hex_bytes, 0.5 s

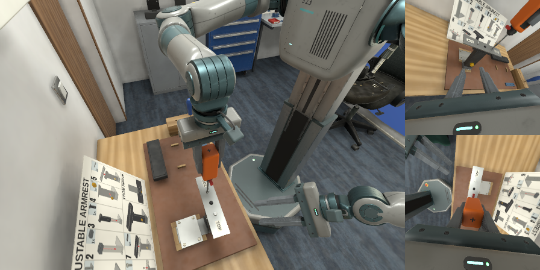R 11 439 294, 0 100 -1, -94 -1 -33, 42. L 173 595 226, -80 58 16, -27 -57 78, 43. Base. Camera 809, -1 74 68, 100 1 0

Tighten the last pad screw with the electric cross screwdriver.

80480A7118097FA62AFD28057F9806800800800A97800800800
